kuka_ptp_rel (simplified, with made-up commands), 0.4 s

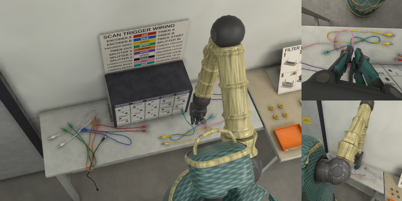R joints 141 17 -19 141 24 5 -8, 425 -392 134, 1 -2 -100, 66 75 -1, 11. Torso joints 787. Base. Camera 11 339 1729, 36 -34 -87, -65 -76 3

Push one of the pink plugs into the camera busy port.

PTP_REL {A1 -7.81, A2 -6.45, A3 9.78, A4 -5.30, A5 -1.70, A6 -0.01, A7 -1.32}
GRIP(0.4)
